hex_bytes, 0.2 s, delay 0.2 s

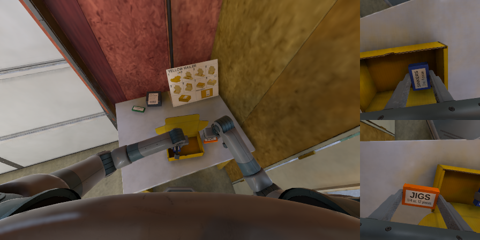R 191 780 362, -3 98 20, -99 0 -16, 88. L -25 835 328, -4 98 20, -98 0 -17, 47. Base. Head 0 57. Camera 893, 0 84 54, 100 0 0

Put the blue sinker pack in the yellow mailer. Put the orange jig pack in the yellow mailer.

8008008008008008005378067FB81A800800800A68800800800800800
